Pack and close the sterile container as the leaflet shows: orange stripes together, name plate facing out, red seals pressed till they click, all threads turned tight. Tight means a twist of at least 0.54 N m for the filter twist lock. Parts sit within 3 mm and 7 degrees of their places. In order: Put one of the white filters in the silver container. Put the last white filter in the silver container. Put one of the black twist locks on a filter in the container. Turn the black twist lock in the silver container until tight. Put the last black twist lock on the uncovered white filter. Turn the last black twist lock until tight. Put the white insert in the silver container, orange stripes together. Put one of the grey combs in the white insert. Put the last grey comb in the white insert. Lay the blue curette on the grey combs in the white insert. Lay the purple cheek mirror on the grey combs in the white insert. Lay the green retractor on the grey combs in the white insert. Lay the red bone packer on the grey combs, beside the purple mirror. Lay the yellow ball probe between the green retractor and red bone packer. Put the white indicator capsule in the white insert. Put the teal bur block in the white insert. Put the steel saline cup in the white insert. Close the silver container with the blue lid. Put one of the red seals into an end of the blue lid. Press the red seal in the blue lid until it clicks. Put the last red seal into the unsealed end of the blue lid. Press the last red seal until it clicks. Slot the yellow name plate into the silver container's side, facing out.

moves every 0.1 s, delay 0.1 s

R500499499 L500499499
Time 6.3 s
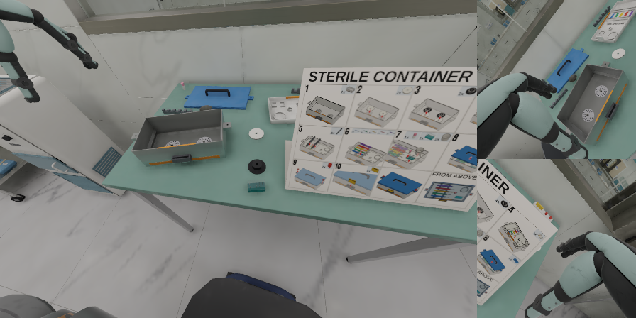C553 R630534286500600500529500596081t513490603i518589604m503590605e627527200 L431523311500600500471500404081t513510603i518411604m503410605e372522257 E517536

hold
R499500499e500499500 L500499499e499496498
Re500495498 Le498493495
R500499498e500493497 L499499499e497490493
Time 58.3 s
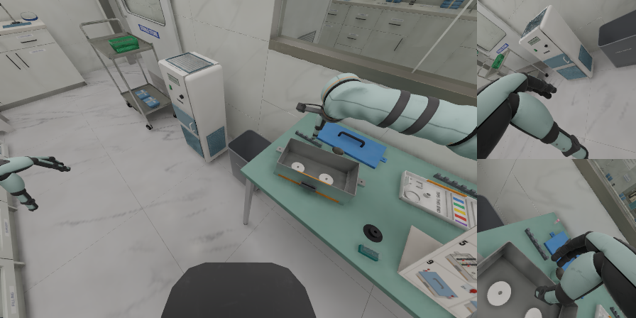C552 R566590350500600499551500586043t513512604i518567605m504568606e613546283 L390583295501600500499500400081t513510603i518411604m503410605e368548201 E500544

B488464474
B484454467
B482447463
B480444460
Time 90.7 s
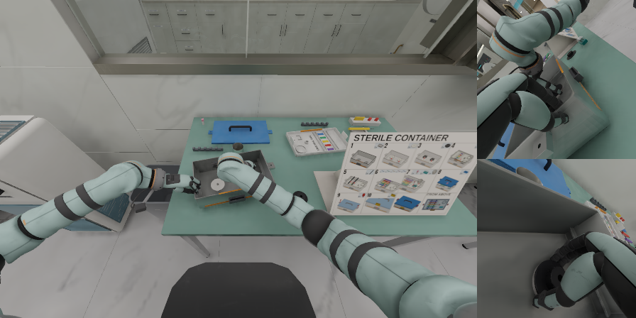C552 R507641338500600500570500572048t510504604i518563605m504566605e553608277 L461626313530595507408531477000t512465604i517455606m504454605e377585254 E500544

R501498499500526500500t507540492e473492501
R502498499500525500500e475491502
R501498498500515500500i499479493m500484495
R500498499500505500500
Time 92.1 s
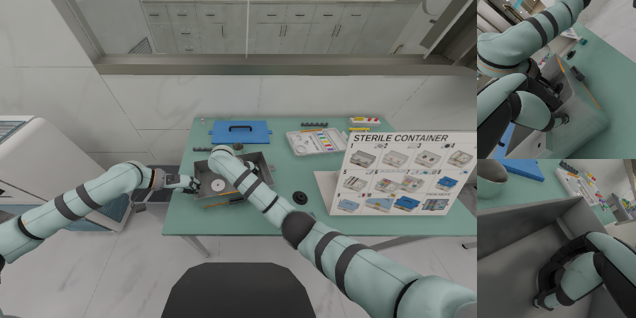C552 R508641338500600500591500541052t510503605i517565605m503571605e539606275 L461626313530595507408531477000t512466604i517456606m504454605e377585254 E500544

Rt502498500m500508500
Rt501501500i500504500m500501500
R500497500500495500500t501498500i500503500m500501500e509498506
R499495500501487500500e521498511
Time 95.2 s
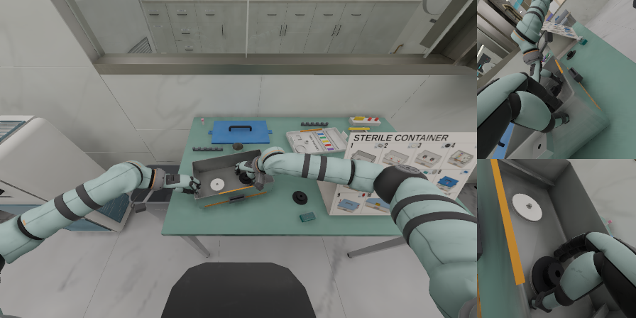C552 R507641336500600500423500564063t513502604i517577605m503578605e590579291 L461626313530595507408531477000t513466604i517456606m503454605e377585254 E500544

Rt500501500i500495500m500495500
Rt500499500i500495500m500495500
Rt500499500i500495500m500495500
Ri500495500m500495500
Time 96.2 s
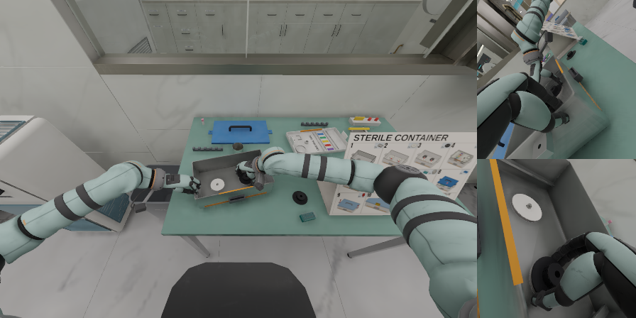C552 R507641336499600500423500564051t513505604i518568605m503568605e590579292 L461626313530595507408531477000t513466604i517456606m503454605e377585254 E500544

hold
Rt502541489i499473493m501484496
Rt502540489
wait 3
R501500499500511499500
R501500499500523499500
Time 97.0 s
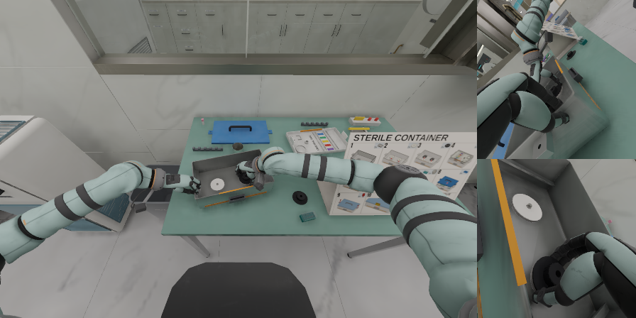C552 R507641336500600500423500564048t513507605i519567605m503568605e590579292 L461626313530595507408531477000t513466604i517456606m503454605e377585254 E500544

R501499500501527500500
R501499501501527500500t507540489m500483496 Lt505478490
R501499502500528500500t511540489i496475493
R502499502500528500500t514541489
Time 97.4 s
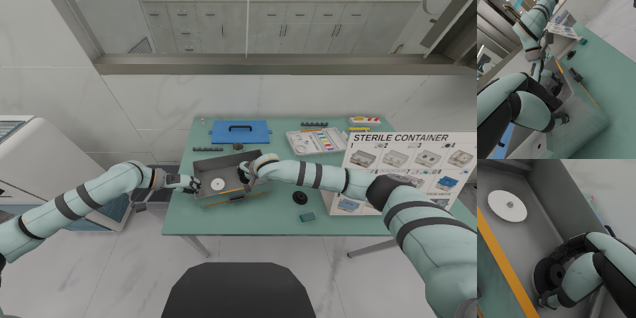C552 R507641336500600500450500587047t505507604i521565605m505569605e588586289 L462626313530595508408531477000t512466604i517455606m503454605e377585254 E500544

R502499501501528499500t517541489
R503499501501528499500
R503499502500522500500t521542489
R500498499500490500500t524543488 L500499499
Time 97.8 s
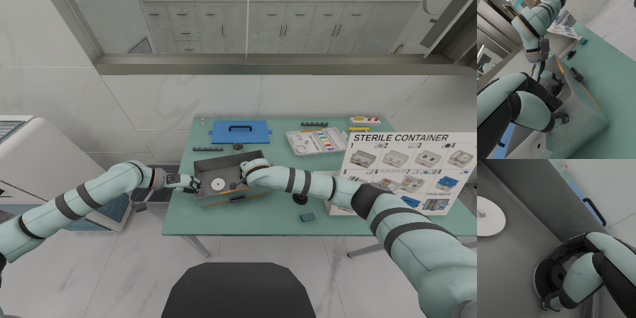C552 R507641336500600501487499599047t500506603i521563605m506569605e581593287 L462626313530595508408531477000t512465604i517455606m503454605e377585254 E500544

Rt527543488m497483496
R501498500500497500500t525544487i496478493 L501499498
hold
Rt521544487m499485496
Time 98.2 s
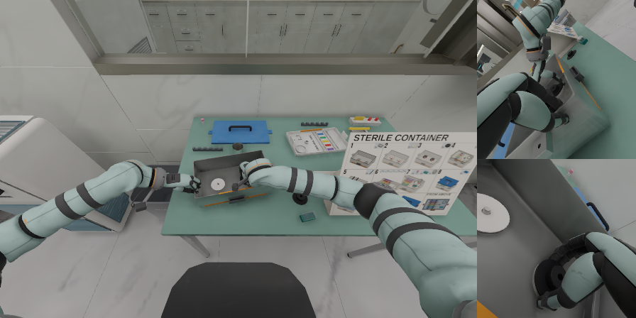C552 R506641336500600501476499597048t506505604i520563605m504568605e583592287 L461626314529595507408530477000t512466604i517456606m503454605e377585254 E500544

R501498500500505500500
R501498501500508500500t521545486
R502498502500508500500t508539487i498480494m500485496
R502498500t489528488i500479492m501484496
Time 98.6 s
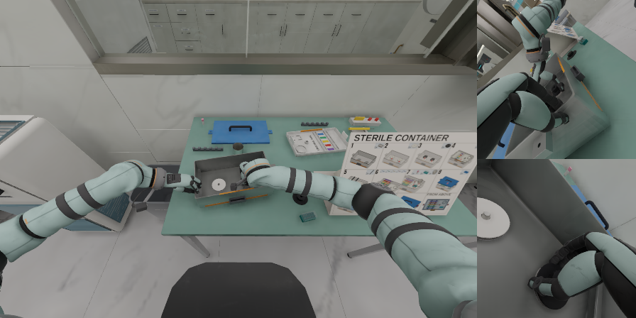C552 R506641336500600500481500598020t530525601i517554603m502561604e582592287 L462626313530595507408531477000t512466604i517456606m503454605e377585254 E500544

Rt489510497i500486495m501488498 Lt506478489m501510494
Rt491503501i500489496m501492499
Rt492502501i499490497m501494500
Rt491501502i499492498m500496501
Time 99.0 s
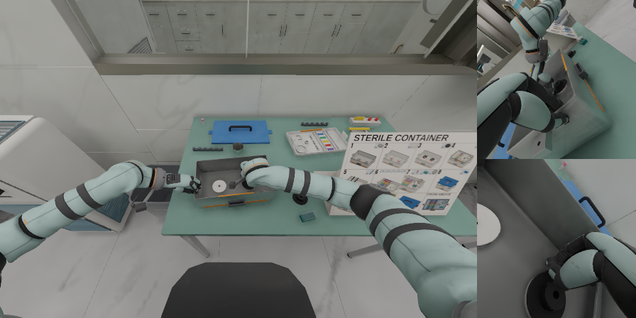C552 R507640336500600500484500599000t525546594i518541600m504546601e581593287 L462626313530595507408530477000t512466604i517457606m505454605e377585254 E500544

Rt490499503i499495499
R501499499t490495504i500497500m500499501
Rt490497503i500496500m500498501
Rt491498501i500495499m500497500
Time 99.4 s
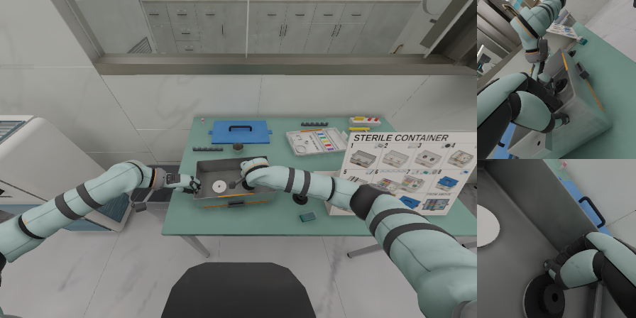C552 R507640336500600500484500599000t524544597i516541602m504543602e581593287 L462626313530595507408530477000t512467604i517457606m505454605e377585254 E500544

Rt492500500i500494498 Lt507477489i498519490m499511494
Rt492502499i499493498m500496499
Rt495500500i499495499m500498500
Rt495488504i500506503m500510503
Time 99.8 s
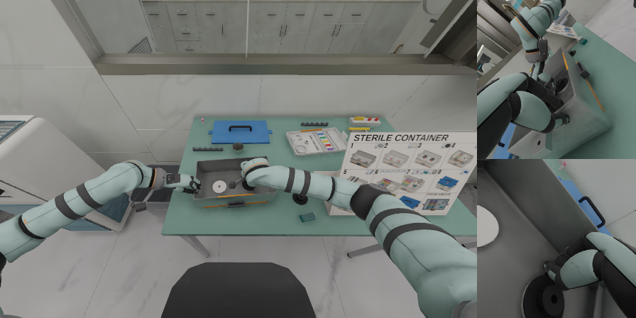C552 R507640336500600500484500599000t524543598i516539603m504541603e581593287 L462626313530595507408530477000t513467604i519457606m505454605e377585254 E500544

Rt492470506i500524505m500523504
Rt492460504i500536503m500532502
Rt492463502i500533499
Rt493460502i503522497m500521499
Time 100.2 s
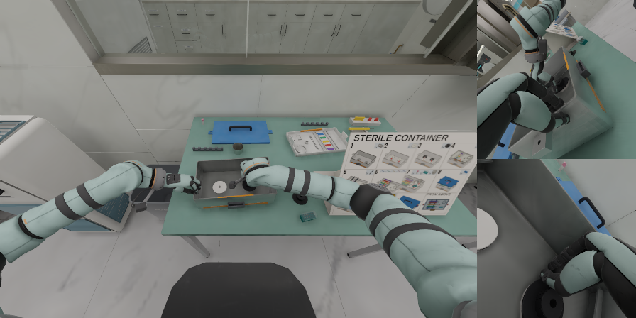C552 R506640336499600500484500599014t520532600i515561608m503556606e581593287 L462626313530595507408530477000t513467604i519457606m505454605e377585255 E500544

Rt491457501i501508498m500521498
Rt489454499i502503499m500524497
R503505502t490456495i501501499m500524497
Rt490459492i501501498m500525496
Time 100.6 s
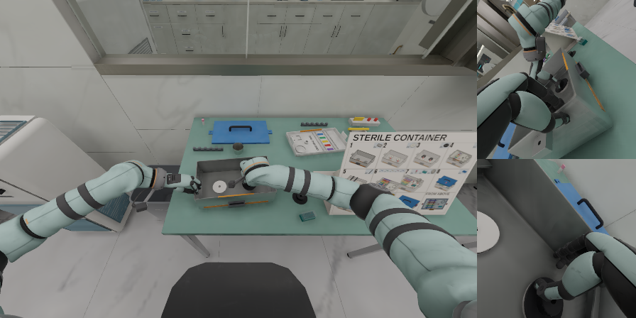C552 R506639337499600500485499599043t518516604i516577607m504565605e581593289 L462626314530595508408531477000t513467604i519457606m505454605e377586256 E500544

R504506502500496499500t492458489i501504498m500529495
R504501504501488499500t496479490m499522494 L500498500t507477489m499511493
R503496501501478500500t501511504m499512497
R502496499500466500500t503518506m499505499
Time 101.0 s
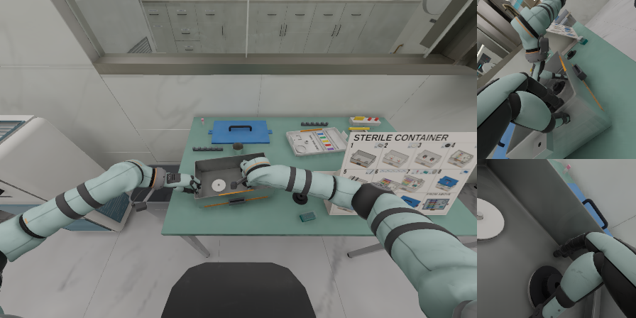C552 R507640336500600500477500597081t509479598i517579606m504590602e583592288 L462626313530595507408530477000t514467604i519457606m505455605e377585254 E500544

R501497498500460500500t503519507m499502500
R501497498500466501500m499495502
R501497499500477501500t501505501m500488504
R501497500500488501500t501502500m501487504
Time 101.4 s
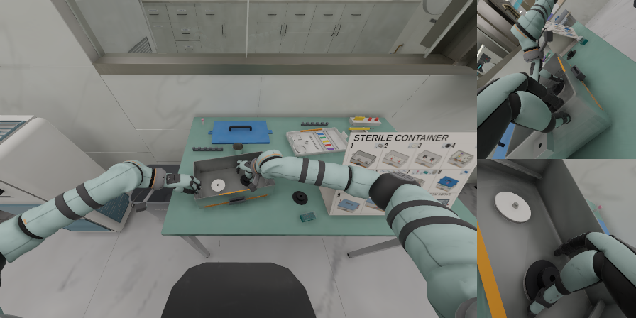C552 R507640336500600500432500573079t512495604i518580606m503594601e590583290 L462626313529595507408530477000t514467604i519457606m505455604e377585254 E500544

Rt500501499m501490503
Rt500501498m500495501
Rt500502499
Rt500501501
